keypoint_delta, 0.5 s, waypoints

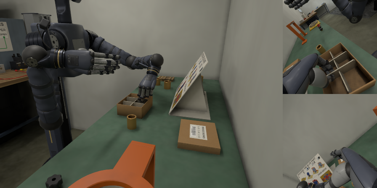R -125 83 630, 67 10 74, 74 5 -67, 96, tips 15 -12 123, 21 106 124, 4 106 125, -13 107 122, -28 104 102. L 4 331 833, -12 99 1, 37 4 93, 0, tips 15 -39 124, 24 -53 125, 6 -53 125, -10 -43 56, -22 -42 51. Base. Camera 385, 0 34 94, 100 1 0

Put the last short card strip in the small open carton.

R500500500 L500504500t500496499i500502499m500502499r500500500l500500500
